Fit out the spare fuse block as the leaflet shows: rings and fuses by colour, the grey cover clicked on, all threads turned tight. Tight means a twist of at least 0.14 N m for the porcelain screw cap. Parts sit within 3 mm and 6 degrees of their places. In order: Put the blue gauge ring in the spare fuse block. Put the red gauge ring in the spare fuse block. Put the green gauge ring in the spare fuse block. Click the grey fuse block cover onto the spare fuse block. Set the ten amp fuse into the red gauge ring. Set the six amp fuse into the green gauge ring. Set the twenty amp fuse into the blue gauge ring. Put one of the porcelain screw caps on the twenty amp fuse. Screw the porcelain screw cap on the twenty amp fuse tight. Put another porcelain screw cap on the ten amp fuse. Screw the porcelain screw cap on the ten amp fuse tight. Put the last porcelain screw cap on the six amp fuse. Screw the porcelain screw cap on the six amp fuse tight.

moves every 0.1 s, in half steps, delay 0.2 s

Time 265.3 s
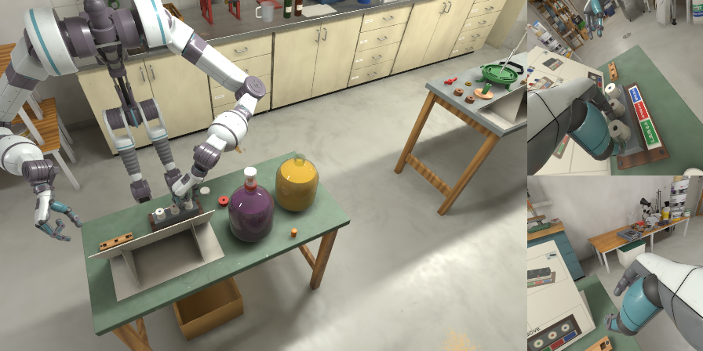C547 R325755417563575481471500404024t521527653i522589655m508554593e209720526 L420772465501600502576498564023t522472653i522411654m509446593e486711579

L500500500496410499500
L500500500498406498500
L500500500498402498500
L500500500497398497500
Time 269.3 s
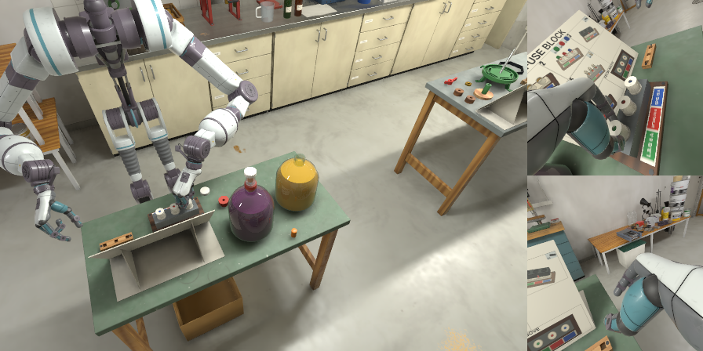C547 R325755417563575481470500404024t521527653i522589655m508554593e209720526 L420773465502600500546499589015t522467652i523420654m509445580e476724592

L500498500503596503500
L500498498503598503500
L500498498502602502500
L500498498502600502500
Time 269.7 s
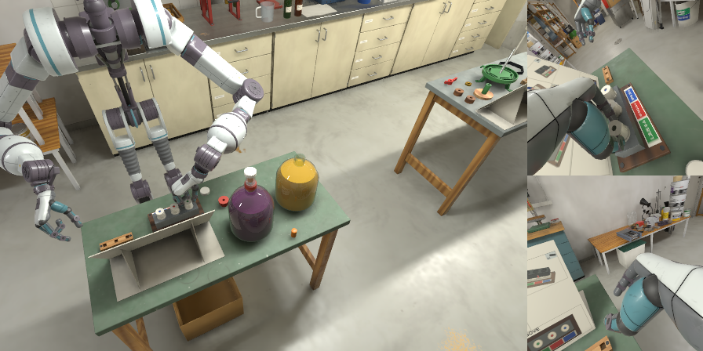C547 R325755417563575481470500404024t521527653i522589655m508554593e209720526 L420773465501600500591500542015t522467652i523420654m509445579e483714579

L500498498502588502500
L500498498502574500500
L500496498502568498500
L498496498503566497500
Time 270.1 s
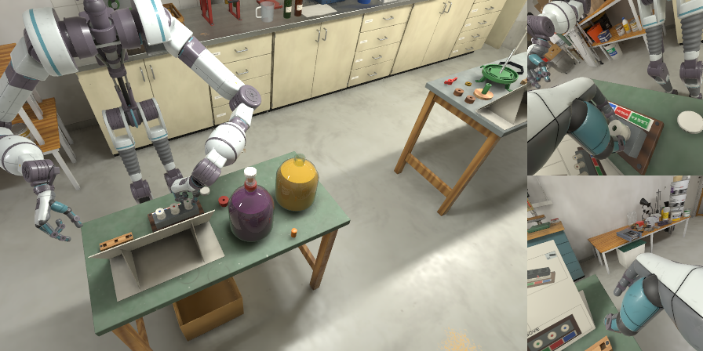C547 R325755417563575481470500404024t521527653i522589655m508554593e209720526 L420773465499600499596501472015t522467652i523420654m509445579e480711558

L497498497503566497500
L497496497502562498500
L498496498502544498500t498480494
L497496497502524500500
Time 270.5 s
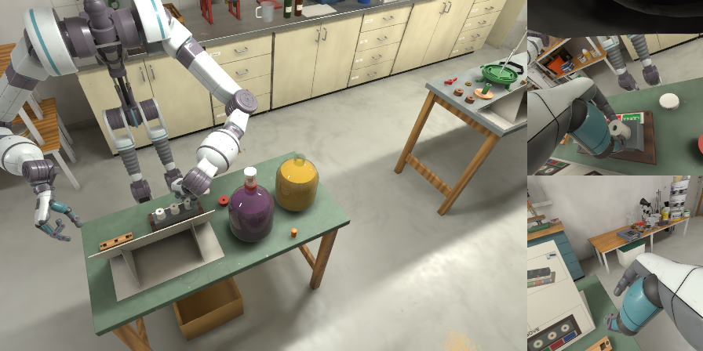C547 R325755417563575481470500404024t521527653i522589655m508554593e209720526 L420773465499600500578500437015t524467652i523420654m509445579e477709548

L497496497502512500500
hold
hold
Lt498487497i502514496
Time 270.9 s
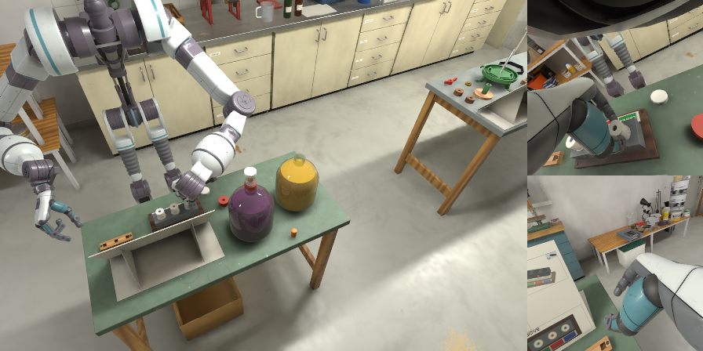C547 R325755417563575481470500404024t521527653i522589655m508554593e209720526 L420773465499600501566501425015t523467652i523420654m509445579e474708542

L498496498t500497499i501503499
Lt500501500i500499500
L500498498
L500498498500498500500t499500500
L500498500500492500500t500501500i500499500
L500498500500480500500t500502500i500498500
L502500502500462500500t500503500
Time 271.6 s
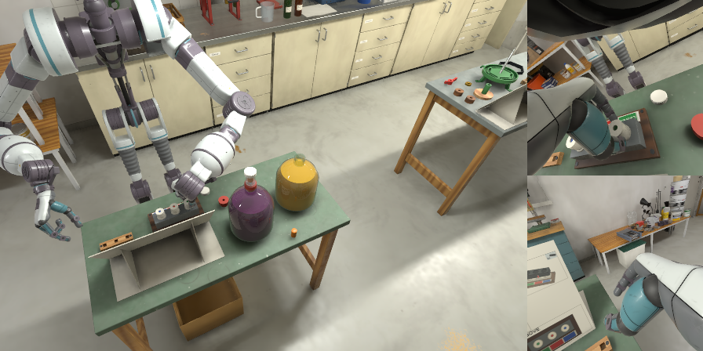C547 R325755417563575481470500404024t521527653i522589655m508554593e209720526 L420772465500600501567501425018t524470653i523417654m509445579e474708543

L502500502500432500500t500502500e523512560
L502502502500410500500t499500500i499497500m500501506
L502500500498420500500m500502509
L502500502498444500500t498500500m500502509
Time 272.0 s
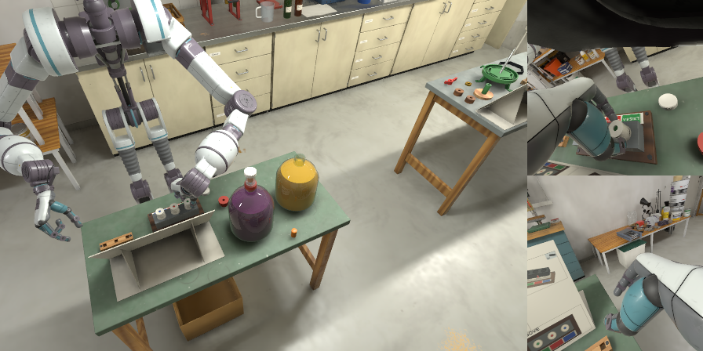C547 R325755417563575481470500404024t521527653i522589655m508554593e209720526 L420772465500600501584500446022t523472653i523416654m509445579e477709549

L500498500498472502500i500499500m500500507
Li500499500m500498504
Lm500499503
hold
